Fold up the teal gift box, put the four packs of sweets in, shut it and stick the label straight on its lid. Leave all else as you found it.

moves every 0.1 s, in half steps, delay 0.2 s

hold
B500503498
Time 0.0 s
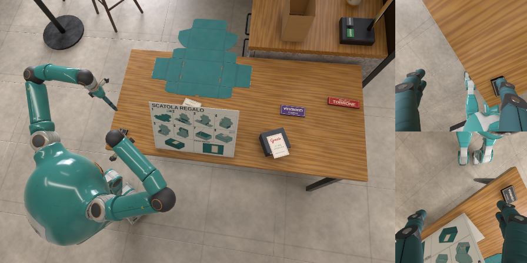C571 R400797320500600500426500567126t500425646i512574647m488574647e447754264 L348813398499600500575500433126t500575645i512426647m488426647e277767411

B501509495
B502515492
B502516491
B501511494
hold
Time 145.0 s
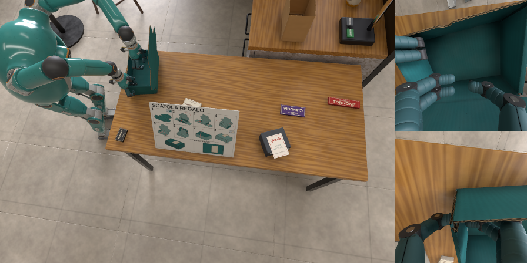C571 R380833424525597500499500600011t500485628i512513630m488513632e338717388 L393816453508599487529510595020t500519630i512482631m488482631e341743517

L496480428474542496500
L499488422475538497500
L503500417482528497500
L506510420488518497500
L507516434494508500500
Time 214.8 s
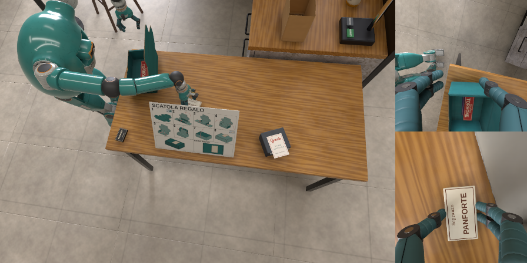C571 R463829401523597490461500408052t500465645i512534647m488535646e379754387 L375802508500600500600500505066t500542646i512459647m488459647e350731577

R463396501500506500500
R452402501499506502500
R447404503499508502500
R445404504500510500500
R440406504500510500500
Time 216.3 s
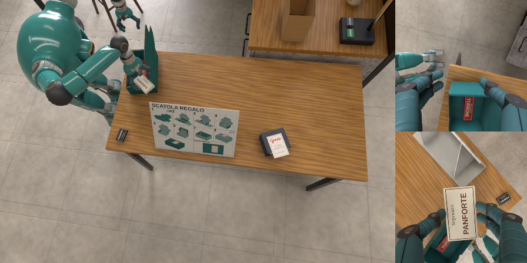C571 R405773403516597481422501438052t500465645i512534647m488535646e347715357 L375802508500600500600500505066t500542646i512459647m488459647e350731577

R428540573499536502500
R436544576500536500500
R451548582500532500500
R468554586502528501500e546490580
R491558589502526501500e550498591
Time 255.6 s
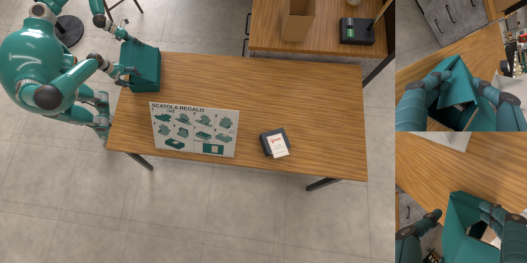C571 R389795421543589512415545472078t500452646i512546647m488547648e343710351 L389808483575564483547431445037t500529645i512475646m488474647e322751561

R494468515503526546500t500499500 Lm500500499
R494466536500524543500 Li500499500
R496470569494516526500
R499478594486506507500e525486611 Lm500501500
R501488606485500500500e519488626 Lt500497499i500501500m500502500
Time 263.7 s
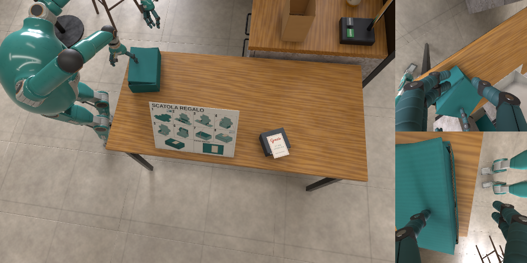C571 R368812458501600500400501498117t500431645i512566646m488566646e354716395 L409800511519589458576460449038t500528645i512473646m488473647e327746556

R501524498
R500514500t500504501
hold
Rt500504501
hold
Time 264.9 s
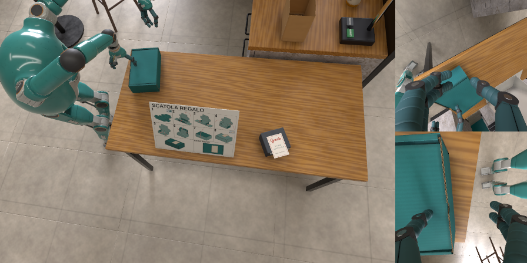C571 R367813458500600500400500497096t500443646i512556646m488556646e354717395 L404800510519591463581465454029t500524645i512477646m488478646e324744558

R517450485514458486500t500504500i500488500m500488500 L399496477517464517500t500495500i500504500m500504500
R520470482517452485500t500506500i500488500m500488500 L399498477517462517500t500496500i500504500m500504500e467462513
R522482483517448485500t500508500i500488500m500488500 L399498477516462519500t500496500i500504500m500504500e473466504
R519486484517448485500t500509500i500488500m500488500 L399496479516462519500t500496500i500504500m500504500e480472501
R520492482517450485500t500509500i500488500m500488500e502512436 L397500479518462520500t500496500i500504500m500504500e486476497
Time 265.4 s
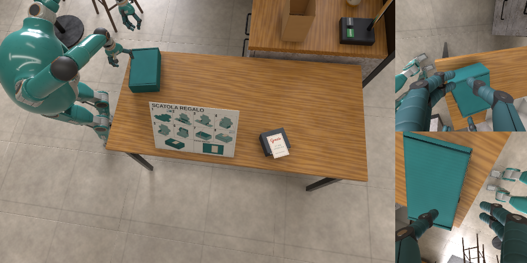C571 R372801454511598515410516460070t500451646i512539646m488539646e352712379 L377799504514598483597483480017t500517645i512482646m488484646e313734563

R520490482517450483500t500509500i500489500m500489500 L401496478516462519500t500496500i500504500m500504500
R519490484517448483500t500511500i500495500m500495500 L415494481513468516500t500496500i500504500m500504500
R520496482517448485500t500512500i500496500m500496500 L432500486511476515500t500496500i500505500m500505500
R522492483517448483500t500512500 L462500492507486509500t500496500i500505500m500505500
R521492485517448483500t500502499i500496499m500496499 Lt500496500i500505500m500505500
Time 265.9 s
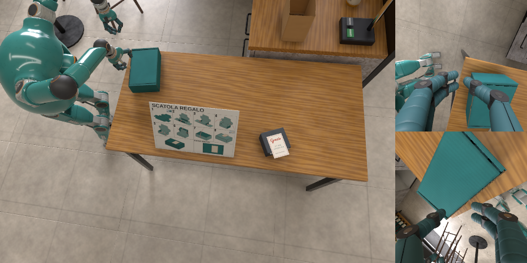C571 R377799450514593534438535430044t500465646i512526647m488526646e352716365 L354798500503600498600497508006t500512645i512487646m488489646e311730562

R521492485517448483500t500502500i500499500m500499500 Lt500496500i500505500m500504500
R523492485517450485500t500504499i500498500m500498500 Lt500496500i500505500m500503500
R519494486514456486500t500511498i500494499m500495499 Lt500497499i500503499m500503499
R513496488511466487500t500501500i500499500m500499500 Lt500491496i500507497m500508497
R509496495507480492500t500499501i500502501m500502501 Lt500486493i500510495m500512495
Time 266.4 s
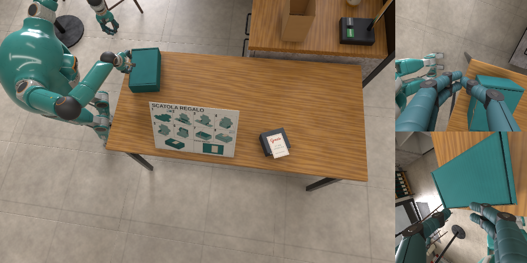C571 R383796446507584553481553418032t500474645i512523646m488523646e353729348 L351798499500600500599500512000t500506645i512495647m488495647e311729561

Rm500503501
R500500500500498500500i500502500 Lt500495498i500504499m500505498
L500500500t500499500i500500501m500501500
Lt500501500m500500499
Lm500500499
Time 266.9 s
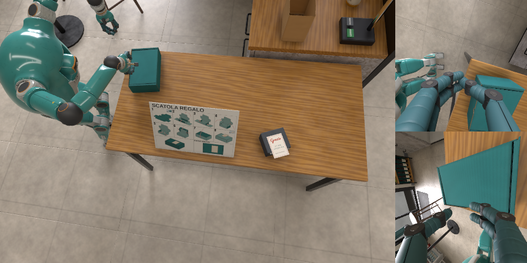C571 R384796445504582557495557418032t500475646i512523646m488523647e353734344 L351798499500600500599500512000t500505645i512496647m488496646e312729561

Lt500499499i500501499
Lt500498499i500502499m500502500
L498498499t500497499
hold
Lm500502499
hold
Li500501499
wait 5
B500498500
B499495500
B498491500
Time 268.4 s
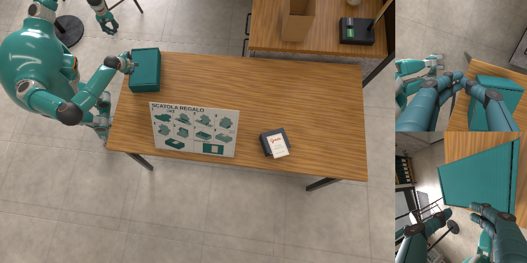C571 R384796445504582557494557418032t500475646i512524646m488524647e353734344 L351798499500600500599500512000t500504645i512496646m488496646e311729561

B497487499
B496483499
B495480499
B495477499
R500500500 B494474499
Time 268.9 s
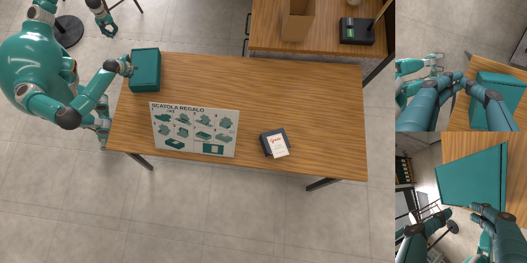C571 R383796438504582557494557418032t500475646i512524646m488524647e352734336 L350798492500600500599500512000t500504645i512496646m488496646e311729553

L501500498 B493471499
B493469499
B493467499
B492466499
B491464498
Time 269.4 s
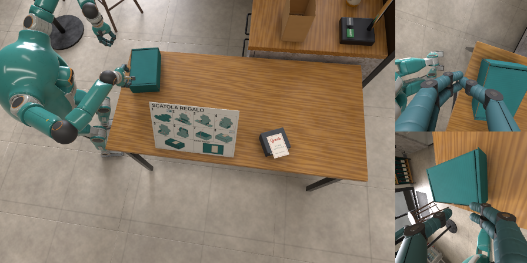C571 R382796422505582557494557418032t500475646i512524646m488524647e350734319 L349798476500600500599500511000t500504645i512496646m488496646e310729536

B491462498
B492462499
B491461499
B491462498
B491462498
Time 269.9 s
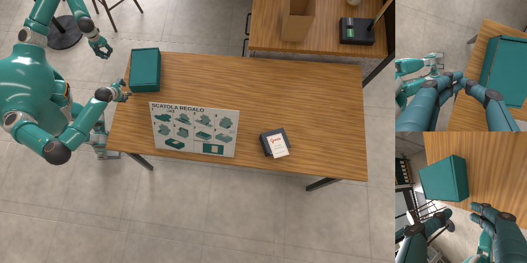C571 R380796403505582557494557418032t500475646i512524646m488524647e347734302 L347798457500600500599500511000t500504645i512496646m488496646e309729520

B492463499
B492464499
B492466498
B492468498
B493470499
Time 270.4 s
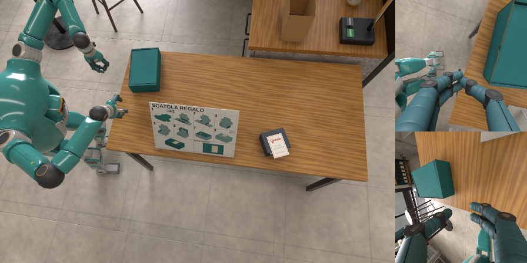C571 R377796381505582557493557418032t500475646i512524646m488524647e345734281 L345798436500600500599500510000t500504645i512496646m488496646e307729498

B494472499
B495475499
B495478499
B495481500
B496485500
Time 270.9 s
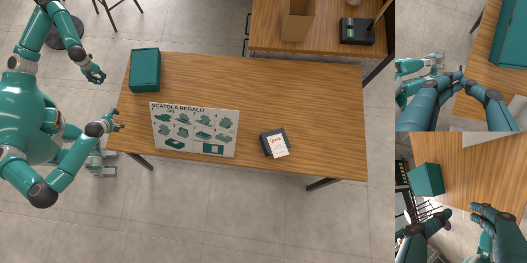C571 R376796364505582557493557418032t500475646i512524646m488524647e342734264 L344798419500600500600500510000t500504645i512496646m488496646e305729482

B498489499
B499492499
hold
B500498500
B500496500
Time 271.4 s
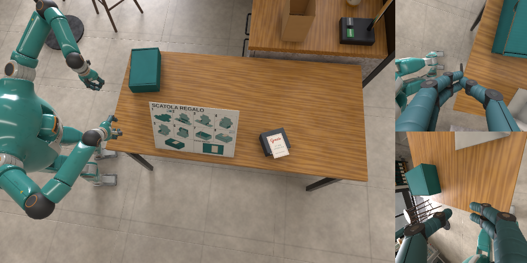C571 R375796356506582557492557418032t500475646i512524646m488524647e341734256 L343798411500600500600500509000t500504645i512496646m488496646e305729474

B501492500
B503487500
B505483500
B505479500
B506475500
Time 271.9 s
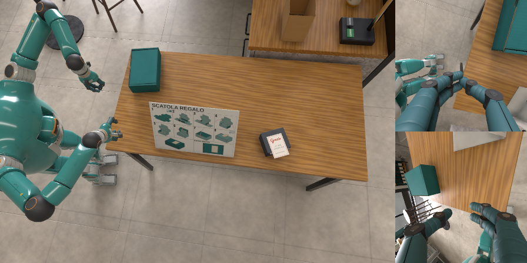C571 R375796353506582557493557418032t500475646i512524646m488524647e342734253 L343798408500600500600500509000t500504645i512496646m488496646e306729471

B507472500
B507470500
B508467500
B509465500
B509464500
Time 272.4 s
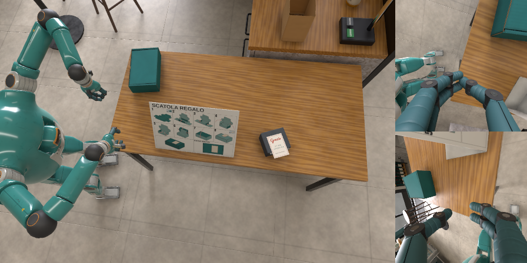C571 R380796339506582557493557418032t500475646i512524646m488524647e347734239 L348798394500600500600500509000t500504645i512496646m488496646e310729457

B509463500
B509462500
B509462500
B509463500
B509464500
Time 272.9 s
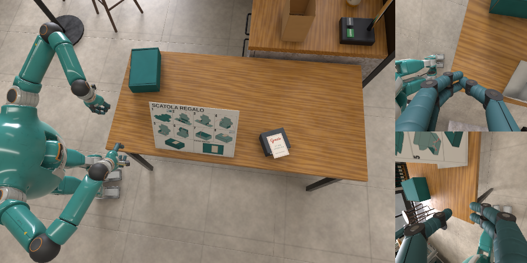C571 R387796320506582557493557418032t500475646i512524646m488524647e353734220 L355798375500600500600500509000t500504645i512496646m488496646e317729438

B509466500
B508467500
B507469500
B507472499
B506476499
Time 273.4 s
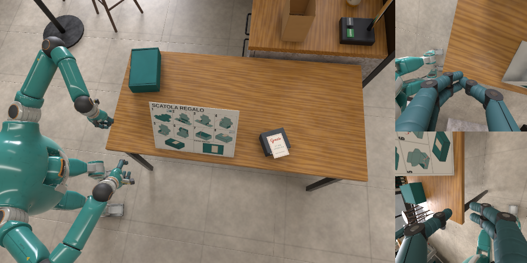C571 R394796299506582557492557418032t500475646i512524646m488524647e361734198 L363798354500600500600500509000t500504645i512496646m488496646e325729416

B505480500
B504483500
B503487500
B502491500
hold
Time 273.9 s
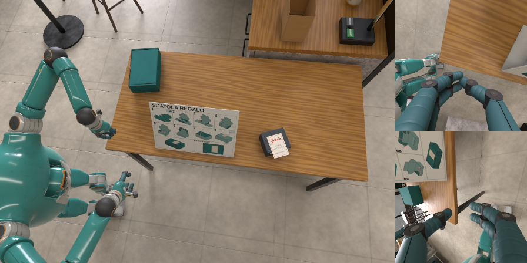C571 R398796288506582557492557418032t500475646i512524646m488524647e364734189 L366798343500600500600500509000t500504645i512496646m488496646e328729407

B503498501
B509494502
B517488503
B526482503
B534477505
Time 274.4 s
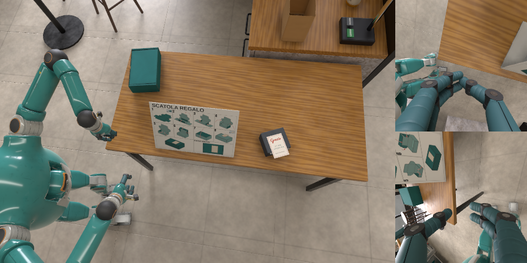C571 R400795286506582557493557418032t500475646i512524646m488524647e367734186 L368798341500600500600500510000t500504645i512496646m488496646e330729404

B540473506
B544470507
B548467508
B551465508
B552464508
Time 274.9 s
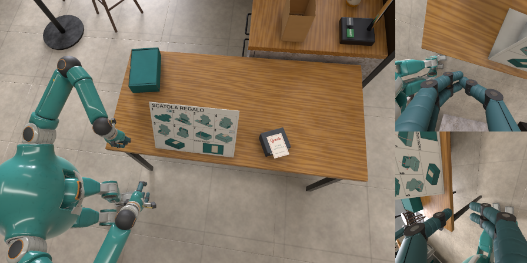C571 R420796278505582557494557418032t500475646i512524646m488524647e389734177 L387798332500600500599500511000t500504645i512496646m488496646e348729394

B551466508
B548467508
B545469507
B540473506
B534477505
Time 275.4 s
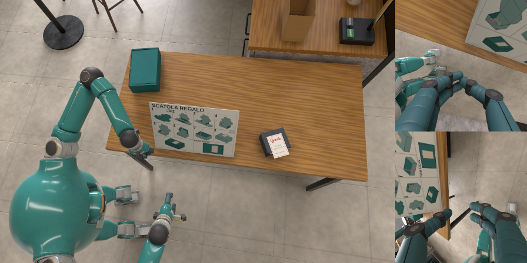C571 R450796266503582557497557418032t500475646i512524646m488524647e422734164 L416798319500600500599500515000t500504645i512496646m488496646e374729380

B526482504
B519487503
B510493502
B504497501
B506498503
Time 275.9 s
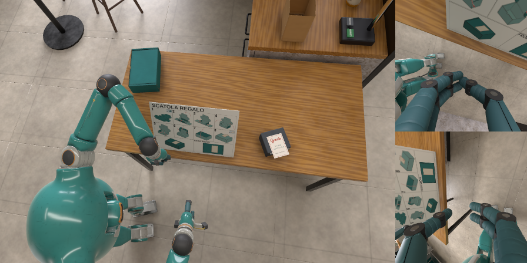C571 R469796259501582557498557418032t500475646i512524646m488524647e442734157 L433798312500600500599500516000t500504645i512496646m488496646e391729372

B515495506
B525490509
B533486512
B540483515
B547481518
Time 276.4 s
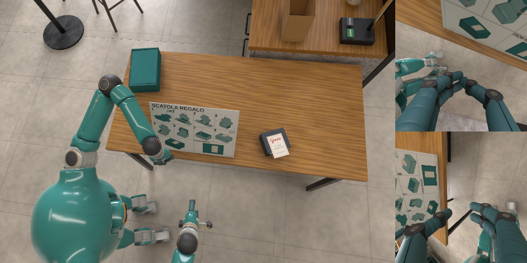C571 R474795260501582557500557418032t500475646i512524646m488524647e450733157 L438798312501600500598500518000t500504645i512496646m488496646e395729371

B553479520
B557477522
B560476523
B562475524
B564475525
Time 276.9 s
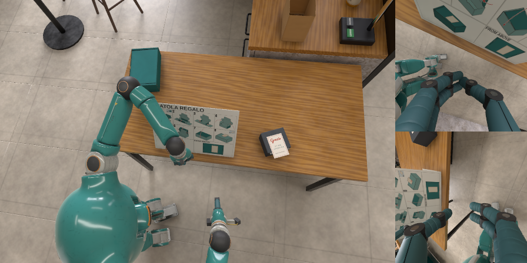C571 R502796263497582557505557418032t500475646i512524646m488524647e484733159 L462798312500600500597500525000t500504645i512496646m488496646e414729368

B564475525
B563475524
B560476523
B557477522
B552479521
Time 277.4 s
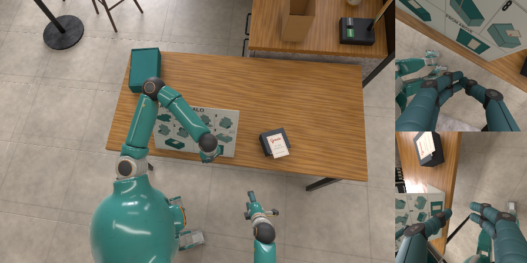C571 R540796271491582557514557419032t500475646i512524646m488524647e537734167 L495798316500600500594500535000t500504645i512496646m488496646e444729367

B547481518
B540484515
B533486513
B525490510
B517493507
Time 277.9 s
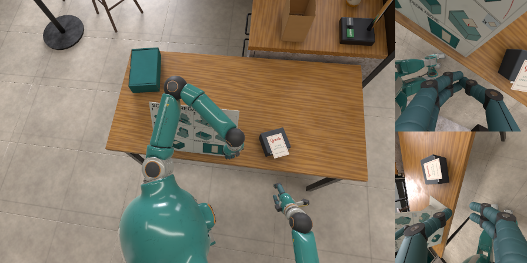C571 R564796278487582556519557420032t500475646i512524646m488524647e563734173 L516798320500600500591500541000t500504645i512496646m488496646e459729368

B509496503
hold
hold
hold
hold
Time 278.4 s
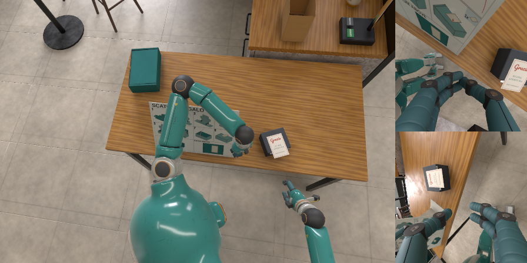C571 R571796281486582556521557421032t500475646i512524646m488524647e573734176 L523798322500600500590500543000t500504645i512496646m488496646e465729368

hold
R505504521
R508506544
R510512566
R514514579
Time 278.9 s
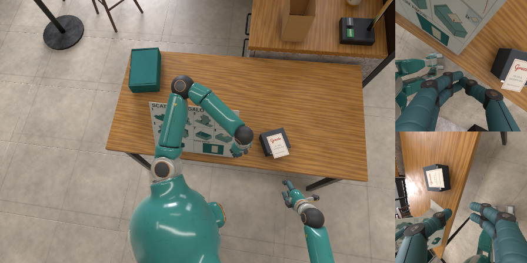C571 R571796282486582556521557421032t500475646i512524646m488524647e573734177 L522798322500600500590500543000t500504645i512496646m488496646e465729368

R515514583
R515512583
R515514583
R513514581
R511512569500500500500
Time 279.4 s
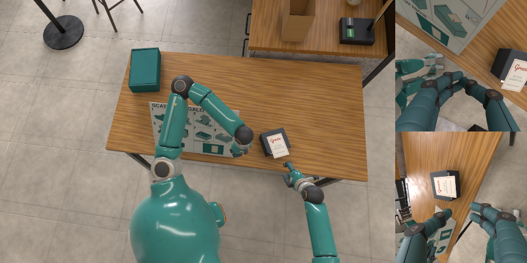C571 R575799303485582555521557421032t500475646i512524646m488524647e576739198 L522798322500600500590500543000t500504645i512496646m488496646e465729368

R509508553
R505504530
hold
hold
hold
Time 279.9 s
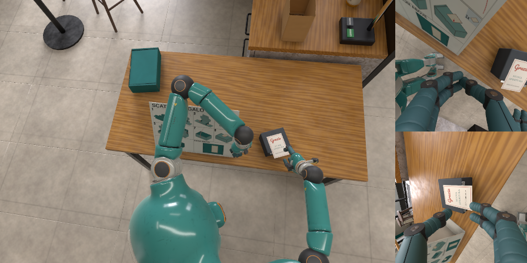C571 R577802319485582555521557420032t500475646i512524646m488524647e573744215 L522798322500600500590500543000t500504645i512496646m488496646e465729368

hold
hold
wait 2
R500516500504498501500e502506494
R499534502510498502500
R501550503514498503500
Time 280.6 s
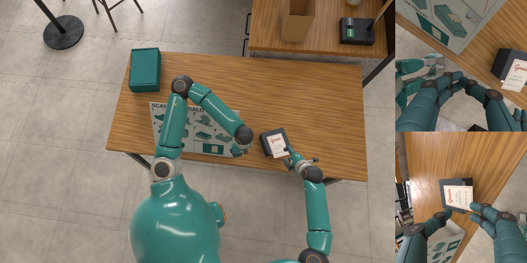C571 R577802319485582555520557421032t500475646i512524646m488524647e574744214 L522798322500600500590500543000t500504645i512496646m488496646e465729368

R503556503516498504500
R500556506516500504500
R498548510516500504500
R495532517509500504500
R494520521506500502500
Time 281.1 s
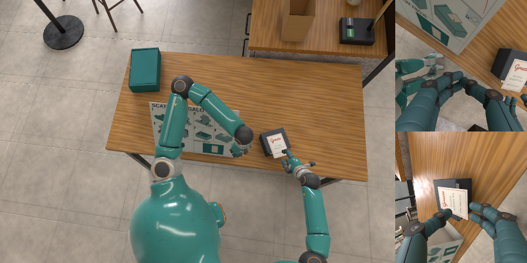C571 R578815320482575564520567428032t500475646i512524646m488524647e576755211 L522798322500600500590500543000t500504645i512496646m488496646e465729368

R491508522
R495504517
R498500510
hold
hold
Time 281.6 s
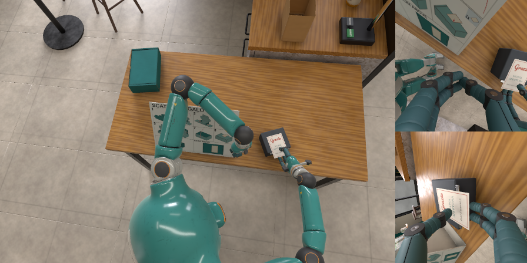C571 R576820325481571568519571432032t500475646i512524646m488524647e575761214 L522798322500600500590500543000t500504645i512496646m488496646e465729368

hold
Rt500505500i500496500m500495500
hold
Rt500505500i500496500m500495500
Rt500505500i500496500m500495500
Rt500505500i500496500m500495500
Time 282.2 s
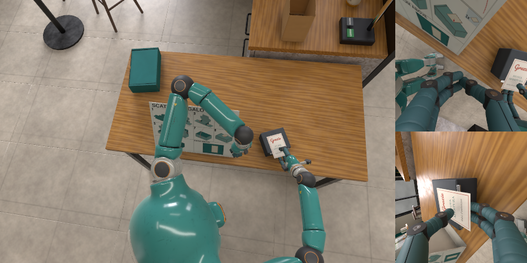C571 R576820326481571568519571432024t500479646i512521646m488520647e575761215 L522798322500600500590500543000t500504645i512496646m488496646e465729368

Rt500505500i500496500m500495500
Rt500505500i500496500m500494500
Rt500505500i500496500m500494500
Rt500505500i500496500m500494500
Rt500505500i500496500m500494500
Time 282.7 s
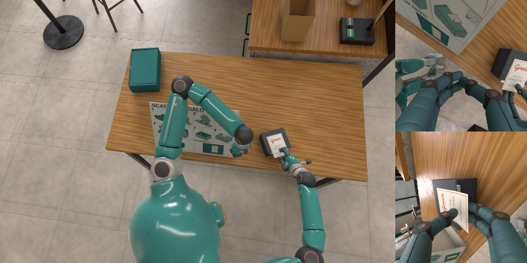C571 R576820326481571568519571432010t500486646i512515646m488512647e575761215 L522798322500600500590500543000t500504645i512496646m488496646e465729368

Rt500505500i500496500m500494500
Rt500505500i500496500
Rt500500499i500495500m500499499
R500500500t500499499i500495500
Ri500495500
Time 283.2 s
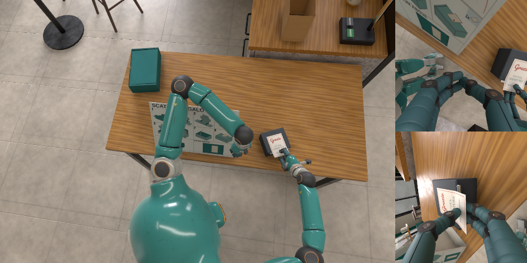C571 R576820326481571568519571432000t500492646i512509646m488507648e575761215 L522798322500600500590500543000t500504645i512496646m488496646e465729368

Rt500509497i500498499m500493498
Rt500515494i500495497m500489496
Rt500519491i500491494m500486494
R501502498t500517492
hold
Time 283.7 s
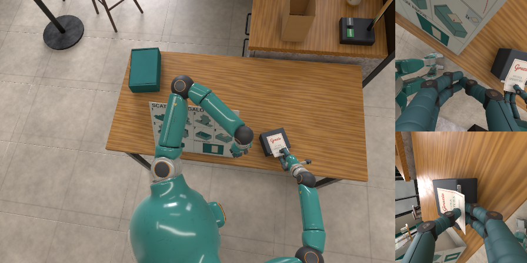C571 R576819326481571568519571432000t500492645i512506646m488506647e575761215 L522798322500600500590500543000t500504645i512496646m488496646e465729368

R502502494
hold
R502502494
hold
R502500494
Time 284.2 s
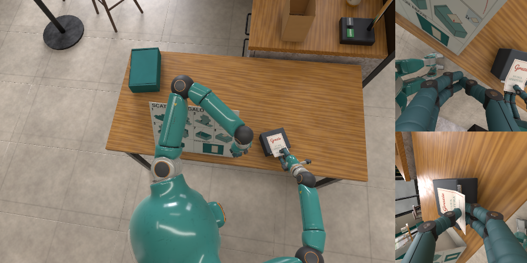C571 R576819326481570568519571432000t500493645i512506646m488506647e575761214 L522798322500600500590500543000t500504645i512496646m488496646e465729368

R501498496
hold
R501496498
R501496498
hold
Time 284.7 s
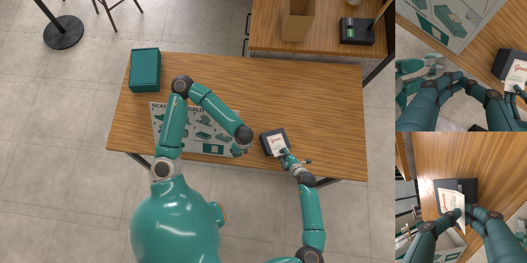C571 R576819326481571568519571432000t500493645i512506646m488506647e575761215 L522798322500600500590500543000t500504645i512496646m488496646e465729368

R500494500
R500488506
R497476512
R495466519
R494458526
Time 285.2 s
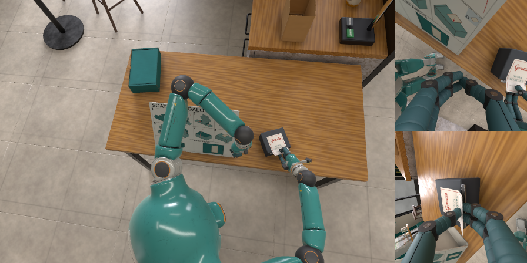C571 R576816327481571568519571432000t500494645i512506645m488506647e575759216 L522798322500600500590500543000t500504645i512496646m488496646e465729368

R493454528
R493450528
R493448528
R492446525
R495440519
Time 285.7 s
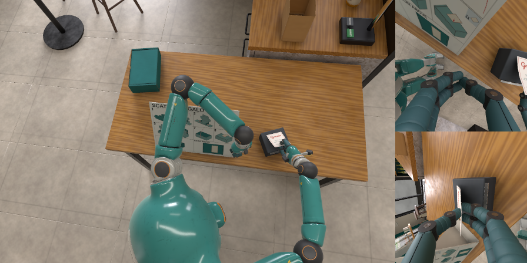C571 R574805334481571568519571432000t500494645i512507645m488505647e573754220 L522798322500600500590500543000t500504645i512496646m488496646e465729368

R498440510
R500448500
R501464496
R501484498
hold
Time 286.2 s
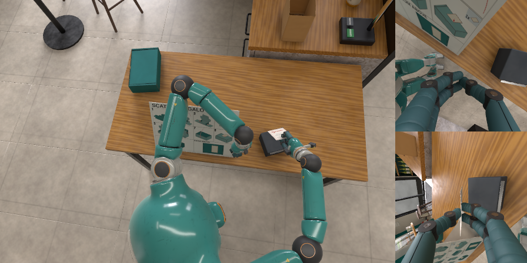C571 R573790337481571568519571432000t500494645i512507645m488505647e571747224 L522798322500600500590500543000t500504645i512496646m488496646e465729368

hold
hold
R500500485501512498500e502472477
R497500469501526498500
R497496454501538498500
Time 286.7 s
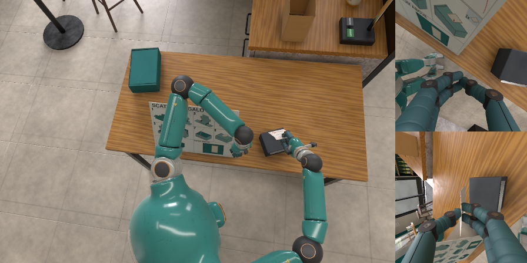C571 R573789336482571568518571432000t500494645i512507645m488505647e570746223 L522798322500600500590500543000t500504645i512496646m488496646e465729368

R495502447501546498500
R496498451501542498500
R495498457500536500500
R498498463500534500500
R499498465500532500500
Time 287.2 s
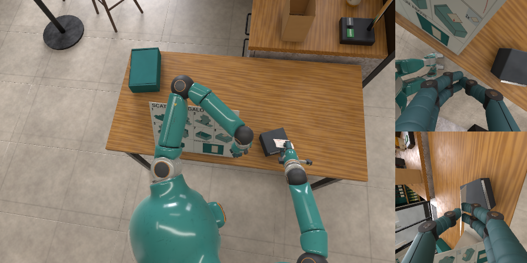C571 R572788324507570571495572431000t500494645i512507645m488505647e567724213 L522798322500600500590500543000t500504645i512496646m488496646e465728368

R498500467500530500500
R497500469500528500500
R498498467502530501500
R497496458503538499500
R494496450503546499500
